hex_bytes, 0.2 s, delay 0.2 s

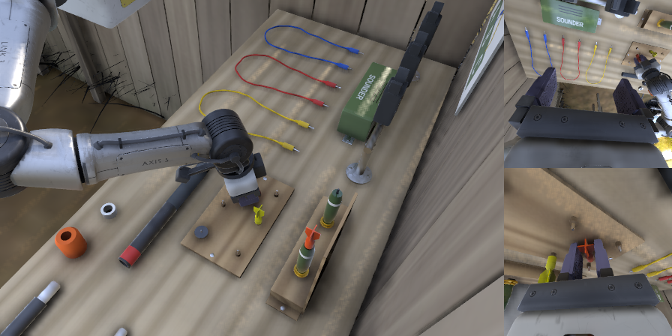R 3 648 428, 20 98 4, -25 1 97, 23. L 215 308 650, 0 100 0, -50 0 -87, 94. Base. Camera 676, 2 80 60, 100 -2 0

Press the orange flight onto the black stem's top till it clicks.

7F88007DB800800800D8F800800800800800800000800800800
